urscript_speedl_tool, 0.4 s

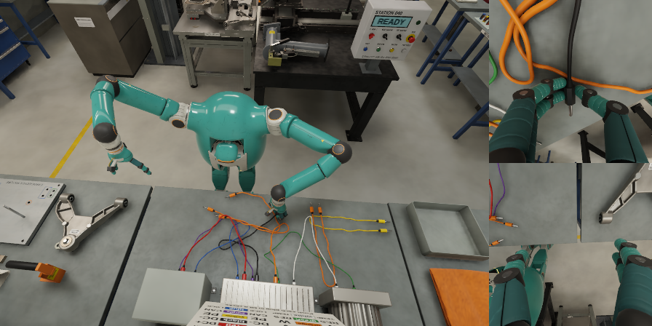R -485 827 575, -1 100 1, -100 -1 8, 126, tips 0 -75 146, 12 74 147, -12 74 147. L 166 1133 523, 8 99 7, -64 0 77, 12, tips 0 14 145, 12 -14 146, -12 -15 146. Base. Camera 1972, 0 80 60, 100 0 0

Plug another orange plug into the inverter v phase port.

speedl(in_tool([0.000, 0.000, 0.000, 0.00, 0.00, 0.00]), a=5) # right
rq_move(0) # right
set_thumb([0.000, 0.000, 0.000]) # right
set_index([0.000, 0.000, 0.000]) # right
set_middle([0.000, 0.000, 0.000]) # right
speedl(in_tool([0.001, 0.039, -0.081, -0.03, 0.01, -0.36]), a=5) # left
rq_move(255) # left
set_thumb([0.000, -0.011, -0.004]) # left
set_index([0.000, 0.009, -0.003]) # left
set_middle([0.000, 0.008, -0.003]) # left
set_base([0.000, 0.000, 0.000])
